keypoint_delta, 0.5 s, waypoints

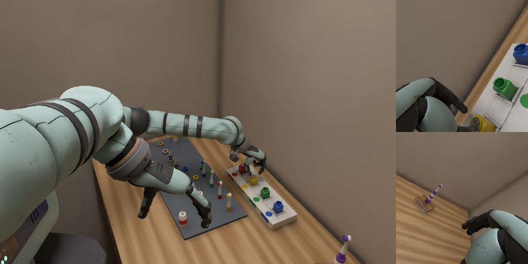R -45 381 350, 0 100 0, 99 0 -10, 81, tips 13 -10 103, 18 89 104, 3 90 105. L 183 705 837, 1 100 0, -98 1 -18, 13, tips 13 -22 104, 13 -58 105, 5 -36 60. Base. Camera 1586, -1 54 84, 100 2 0

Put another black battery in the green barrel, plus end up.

R500500500500500500500500500 L501457500504500500495501499t500500500i500501499m500501501 B500500500
